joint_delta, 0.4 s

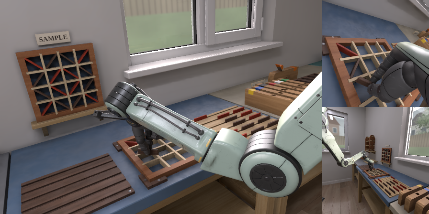R joints 8 24 88 -41 -102 72, 625 -208 49, 2 -6 -100, -3 -100 6, 0, tips 19 44 148, 22 65 150, 8 54 75, -13 52 68. Torso joints 622. Base. Camera 319 378 449, 36 -86 -37, -93 -36 -9

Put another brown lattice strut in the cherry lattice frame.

R499504493506498507500t502511497i502487496m500500500r500499500 B500500500
